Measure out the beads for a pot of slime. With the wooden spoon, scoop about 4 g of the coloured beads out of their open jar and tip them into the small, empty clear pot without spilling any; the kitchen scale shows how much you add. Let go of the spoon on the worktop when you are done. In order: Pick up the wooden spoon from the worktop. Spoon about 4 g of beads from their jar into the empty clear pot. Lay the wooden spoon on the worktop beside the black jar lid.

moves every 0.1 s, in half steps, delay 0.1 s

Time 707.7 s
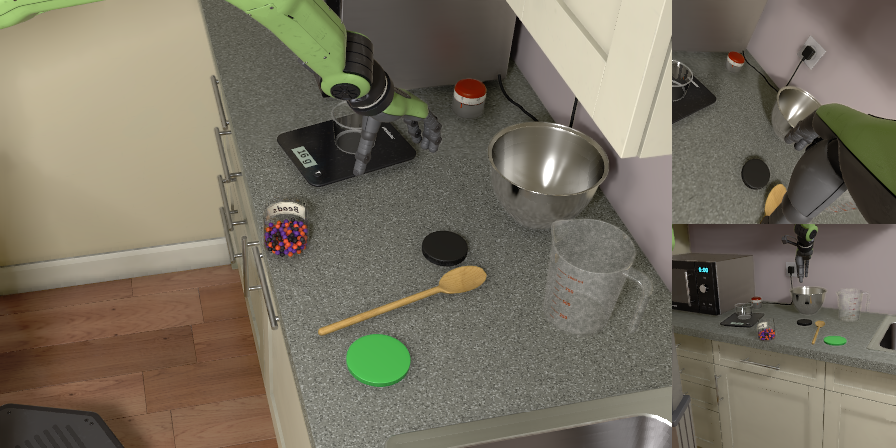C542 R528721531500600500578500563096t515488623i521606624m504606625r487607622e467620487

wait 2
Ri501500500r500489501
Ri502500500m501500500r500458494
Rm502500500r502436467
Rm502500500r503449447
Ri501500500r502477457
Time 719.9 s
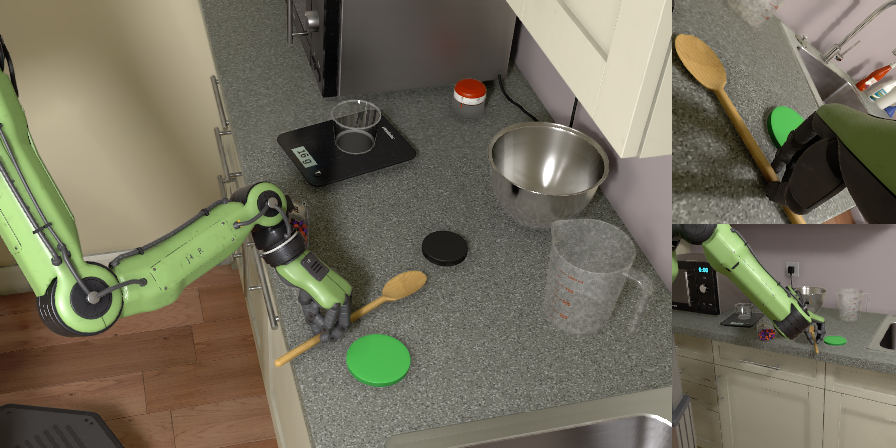C542 R505778494499598482590493458006t519534624i524558626m506550623r490543556e427731463

Rt499497500i499503500m500504501
R500504498t499496500i500504499m500505500
Rt497489500i500510499m500514501r500498504
Rt495487501m500514501r500497506
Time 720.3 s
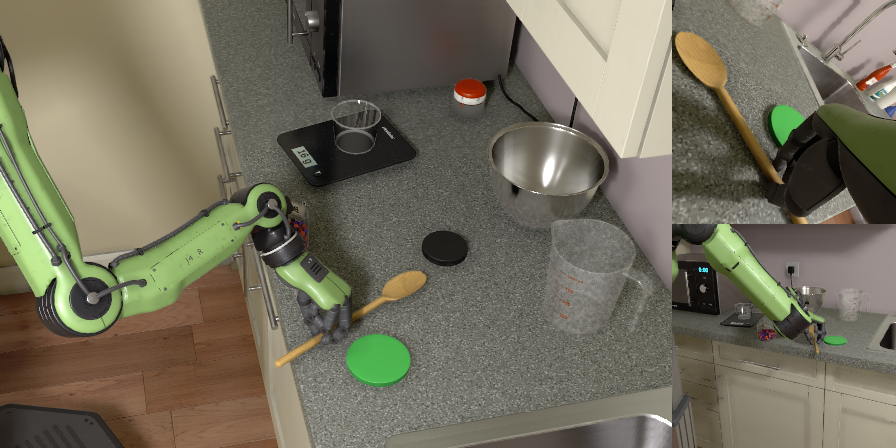C542 R505778494499598482590493458011t520532623i523562626m506554624r490543556e427731463

Rt495486501i500505500r500497507
Rt495488501m500505501r500499506
Rt497490501
hold
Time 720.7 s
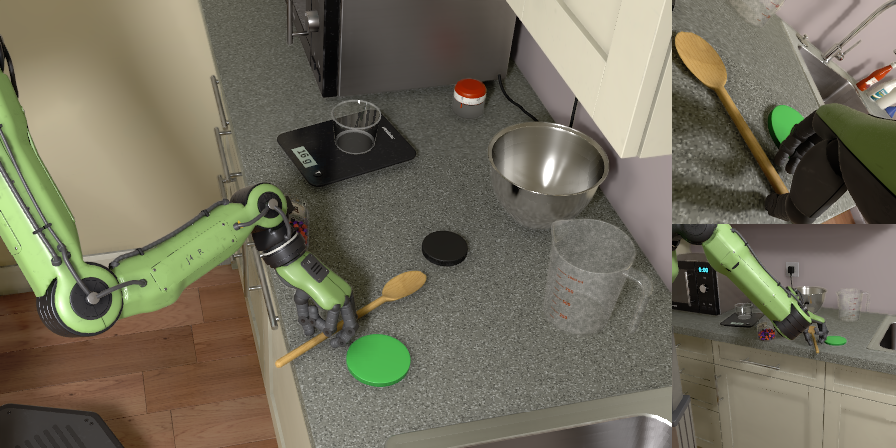C542 R505778494499598482590493458032t515522623i523570625m506568625r490540563e427731463

Rr500500501
hold
Rt500496501
Rt501497501
Rt502498501
Rt502498501
R502502498502504498500t503498501
R508500502504508499500t503498501
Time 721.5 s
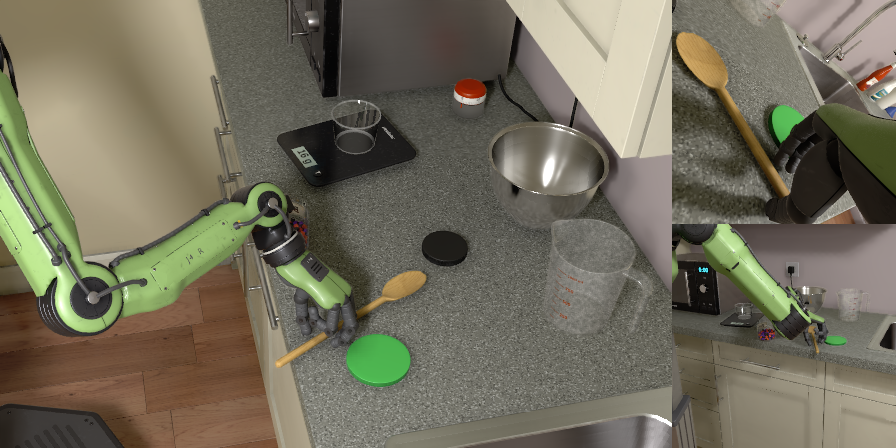C542 R505778494499598482590494458035t513519624i523569625m506569625r490540566e427731464

R515498507507512497500t504499501
R522494512511518496500t505500501
R527492517513526494500t504502500
R530488522515530495500t501503499
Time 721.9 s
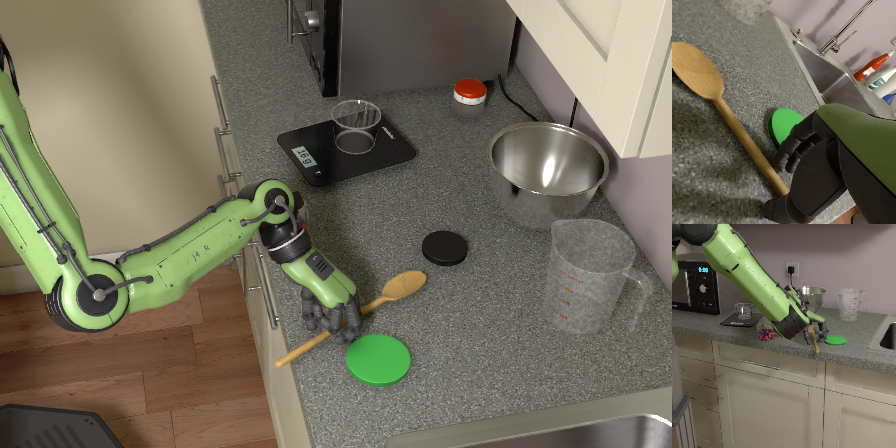C542 R508778496499599487586495449036t515518625i523569625m506569625r490540566e429732467

R530490522517530495500t499506499
R530492522515528495500
R525498519515524495500
R519504516513518496500
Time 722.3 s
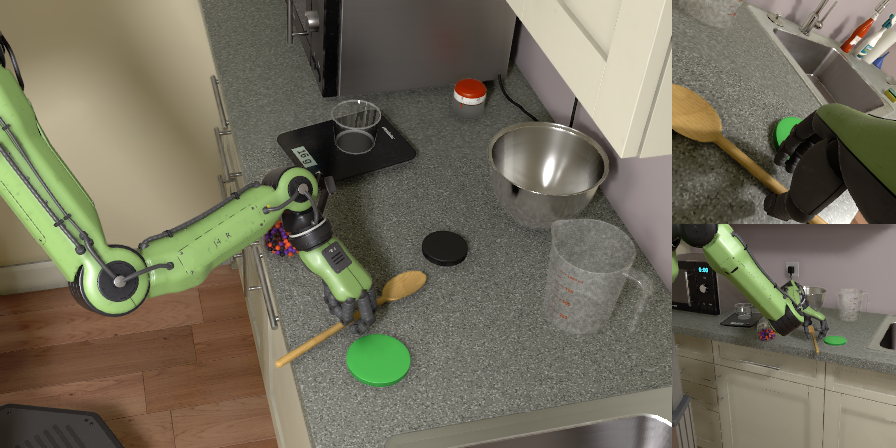C542 R514776502501600500573499431031t516523625i523569625m506569625r490540566e435733476

R513512509509510498500
R504516503
R498514500
hold
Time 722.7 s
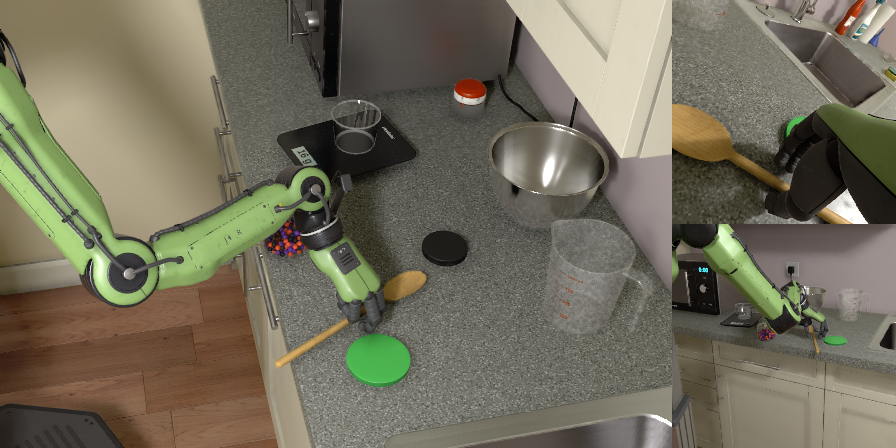C542 R518778504503600506566503425030t515524625i523569625m506569625r490540566e436733480

R500506500500500500500
hold
Rm500501501
R498504500t500505500i500495500m500497501
hold
Rt500505500i500495500m500496501
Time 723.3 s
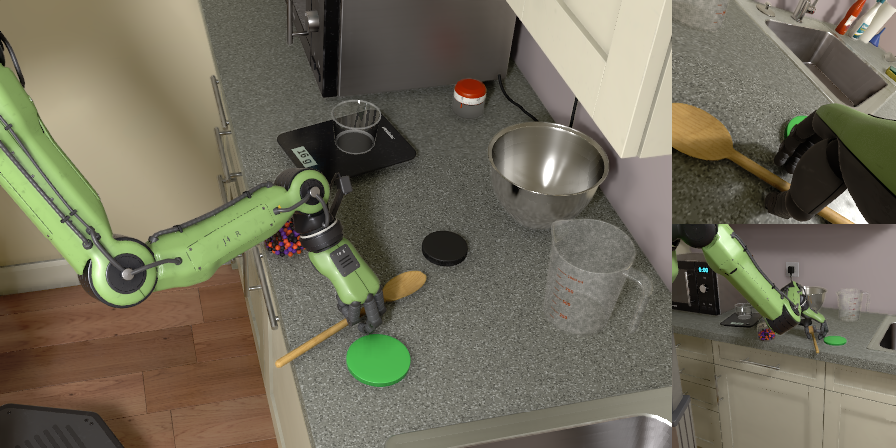C542 R518779504504600507566503425028t515525625i523568625m506568625r490540566e436733479

Rt500505500i500495500m500496500
Rt500504500i500495500m500495500
Rt499505500i500495500m500495500
Rt499505500i500495500
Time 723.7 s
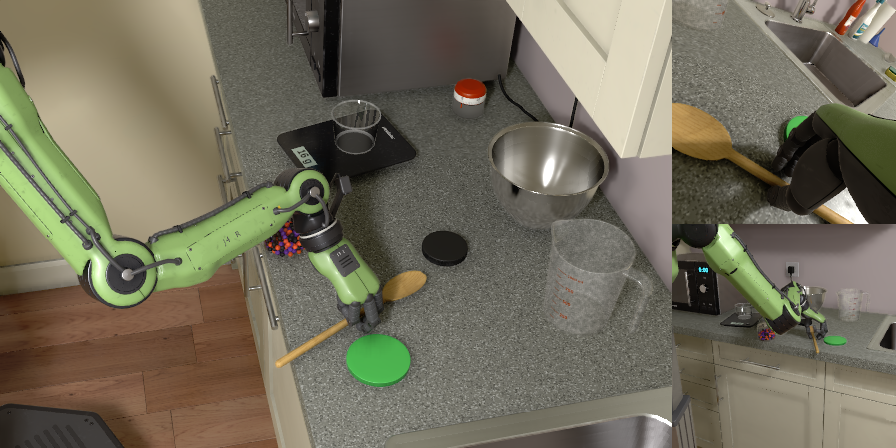C542 R518779504504600506566502425016t516531625i523561625m506563625r490540566e436733479

Rt500505500i500495500m500496501
Rt500501500m500496501
Ri500500499m500496500
Rt500500499i500500499m500495500
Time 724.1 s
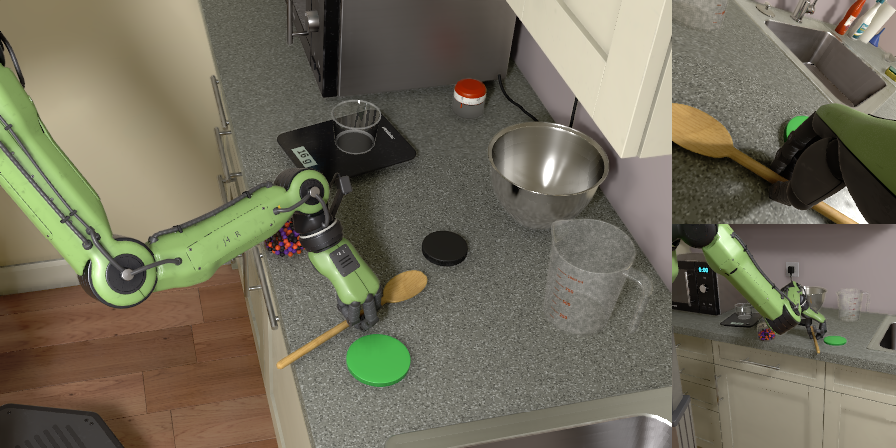C542 R517778504504600506566503425009t515534625i524558626m506558625r490540566e436733479

Rt501508498i500496499m500499499
Rt501513497i499493499m500498499r500501498
Rt501517495i499492498m499497498r500500497
Ri498492497m499495498
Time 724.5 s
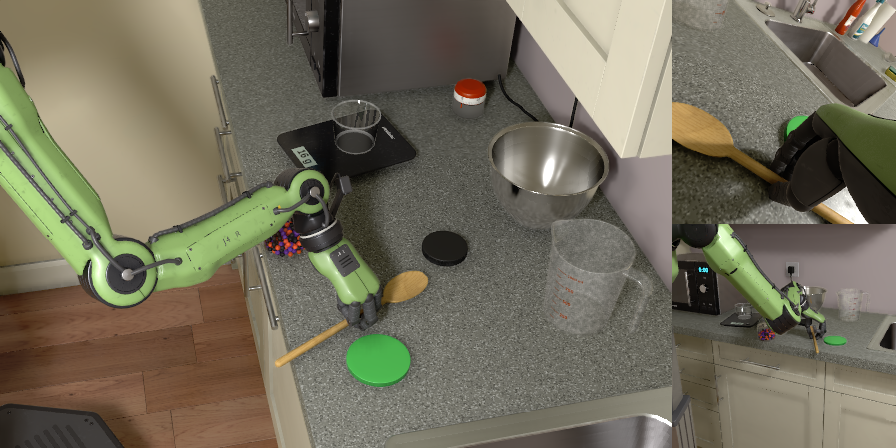C542 R517779504503600506566503425007t515535625i524557626m507557625r490540565e436733479

R500504500r500500497
Ri498491497r500500497
hold
Rr500501497
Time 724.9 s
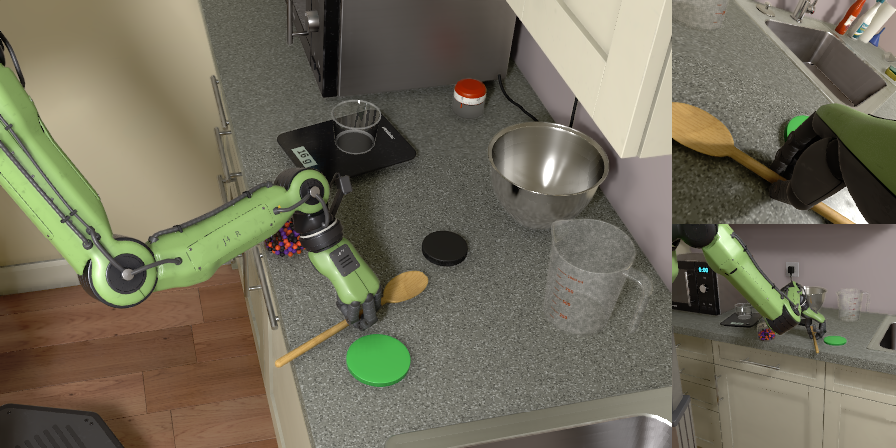C542 R517779504503600507566503425006t515535625i524557626m506557625r490540561e436733479

R496502497498498502500
R493500497495496503500
R482500490493494505500t501514495r500501498
R469500484491492504500
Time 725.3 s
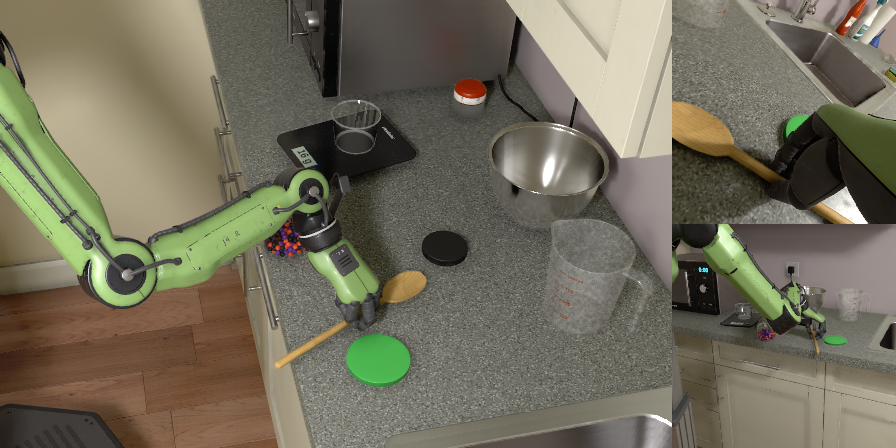C542 R517778504502600505567502426006t515536625i524557626m506557625r490541558e436733479

R459500482489488504500
R457500481489486502500r500501499
R466500485491488502500
R479500492496492501500
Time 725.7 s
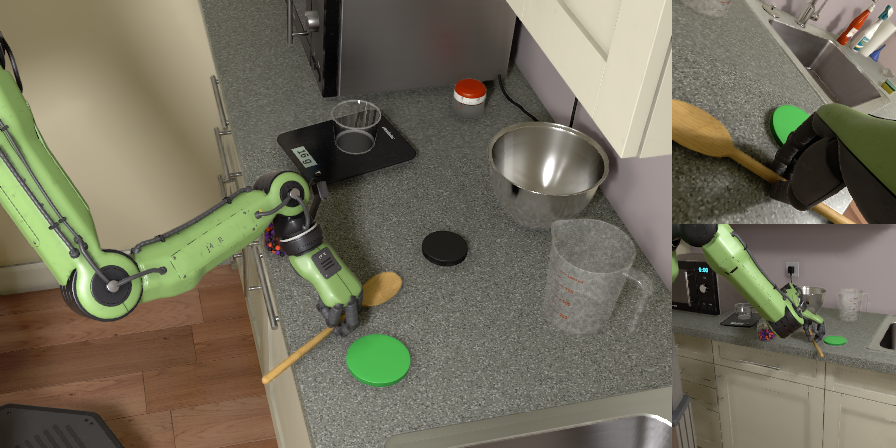C542 R509778500500600498573499432006t514536624i524556626m506557625r490542557e431733472

R488502498498496502500
hold
hold
Rt502513496
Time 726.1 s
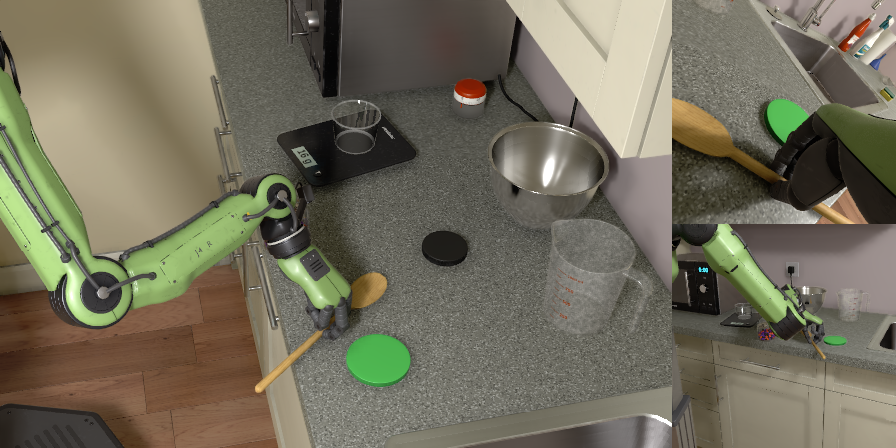C542 R506778498499600495576497435006t514536624i524557626m506557625r490543556e429733469

Rt501506499i499496499m500498499
Rt500499500i500501500m500501500
Rt500499500i500502500m500502500
Rt500497500i500503500m500503500
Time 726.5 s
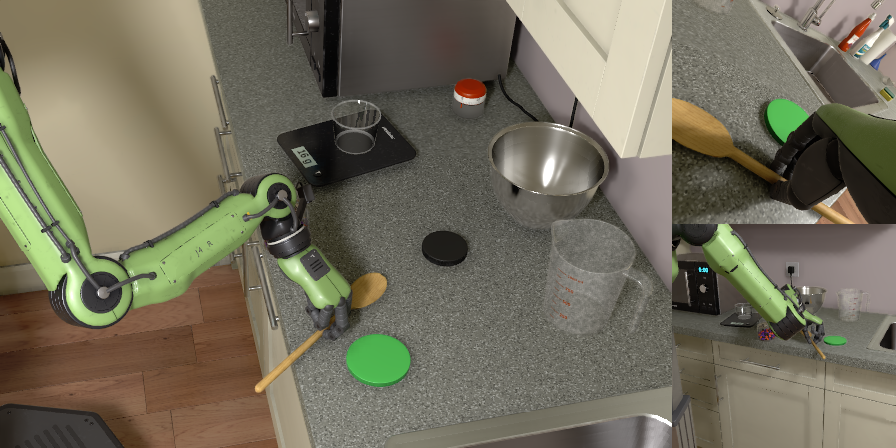C542 R506778498499600495576498435008t514535625i524558626m506558625r490543556e429733470

Rt500496500i500504500m500504500
Rt500490500i500510500m500508500r500499503
Rt501487500i500513499m500508500r500499505
Rt501487500i500512499r500499505
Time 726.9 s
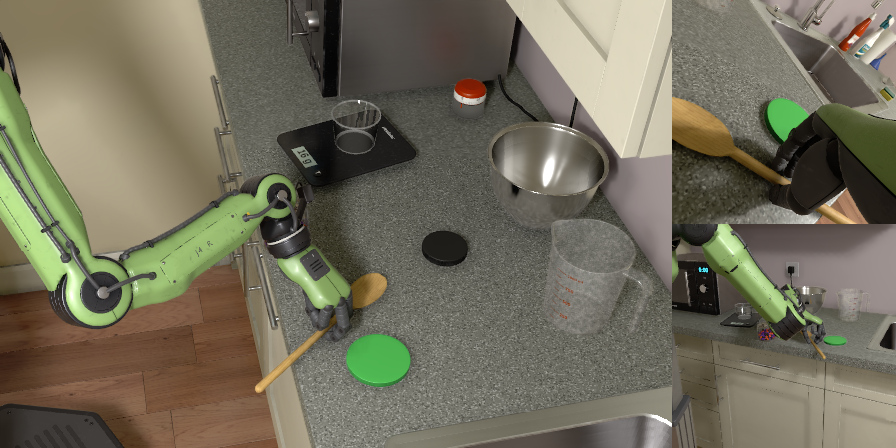C542 R505778498499600495576498435019t514530624i524564626m506565625r490542558e429733470

Rt501490500i500505499r500499505
R500500500i500499500r500499505
Ri500497500r500499504
Ri500497500
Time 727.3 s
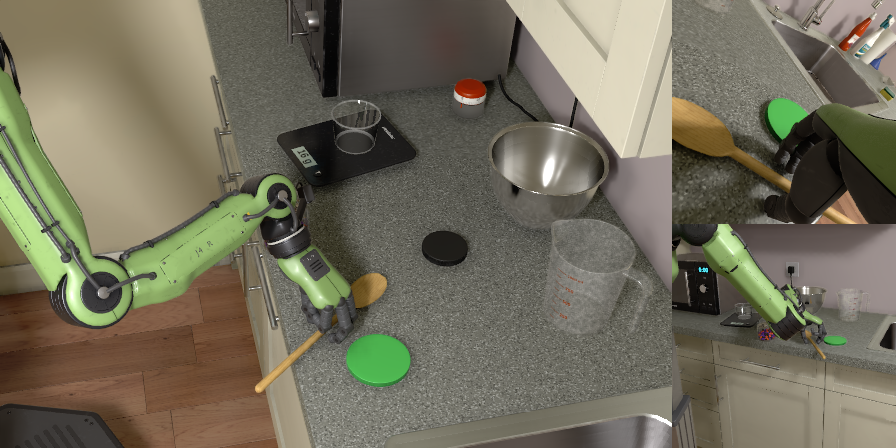C542 R505779498499600495576498434034t515521624i524571625m506569625r490541564e429733470

Rt500499500
Rt501500500
Rt500501500
R505500505t500502501
R516500513502498498500
R519502516504498499500t501503501
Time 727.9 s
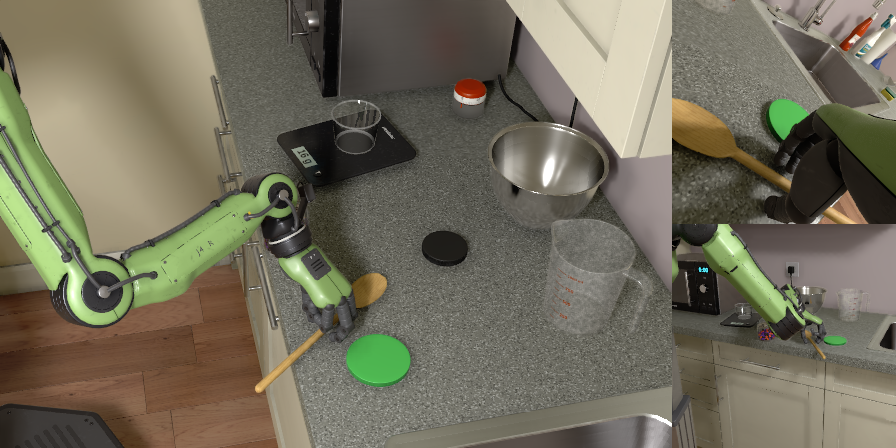C542 R506778499499600496576498435033t515521624i524569625m506569625r490540566e429733470

R515504515504498499500
R510506510t502503500
Rt503502500
hold
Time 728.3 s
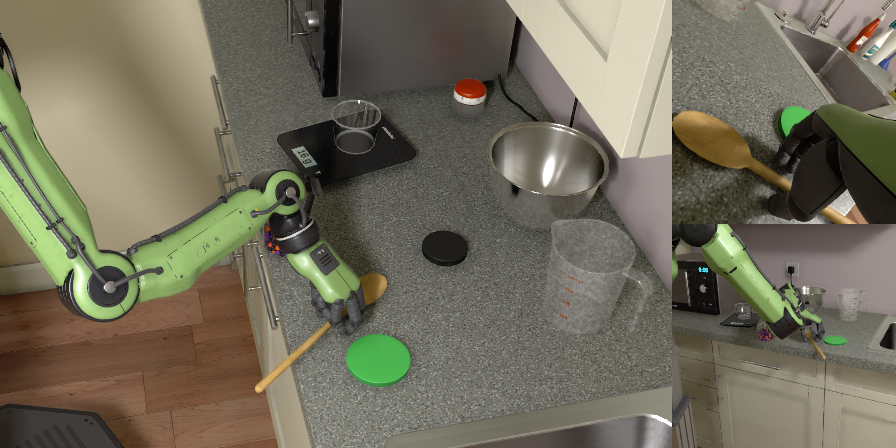C542 R509779503499600499577500436030t512524625i524569625m506569625r490540566e431734473

Rt505501500
Rt505503500m500499500
Rt503506500i500496500m500495500
R501504494
Rt501506500m500495500
Rt501506500i500496501m500495500
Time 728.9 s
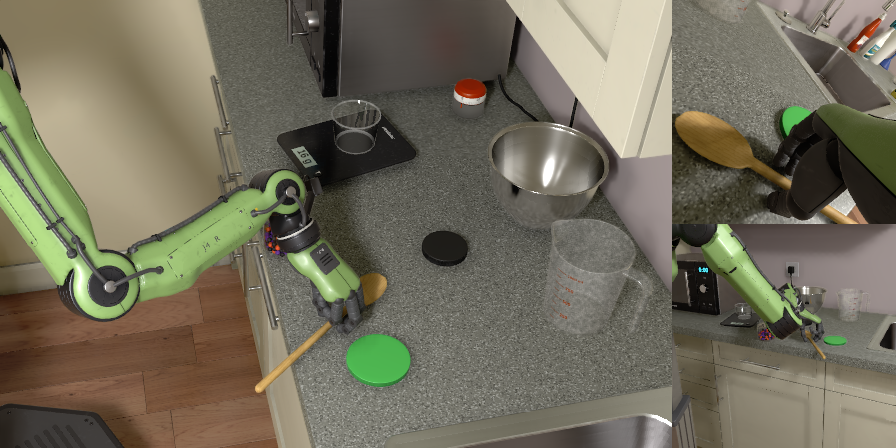C542 R509779503499600499577500436025t514526625i524566625m506565625r490540566e431734474

Rt501506500m500495500
Rt502507499i500495500m500495500
Rt502509499i500493499m500495500
Rt501509499i500493500m500495500
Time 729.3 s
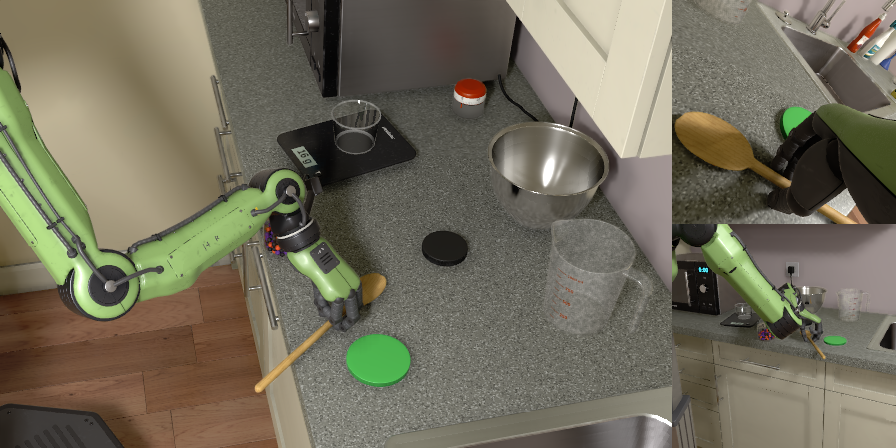C542 R509778503500600499577500436018t514528625i524562626m506559625r490540566e431734474

Ri500495500m500494500
Rt501508500i500495500m500494500
Rt501504499i500498499m500498499
Rt501509497i499497498m500497497r500500499
